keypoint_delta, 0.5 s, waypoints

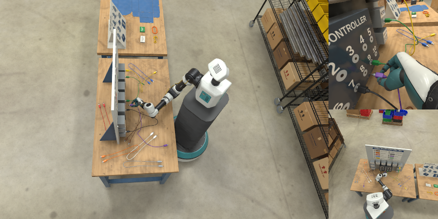R -65 1883 999, -69 72 -6, -8 0 100, 4, tips 15 32 124, 16 57 125, 7 45 63, -10 42 56, -22 42 51. Base. Camera 1968, 11 88 45, 99 -12 0

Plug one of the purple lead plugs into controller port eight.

R494499500500501503501501494t502514496i503486495m500500500r500500500l501499501 B500500500
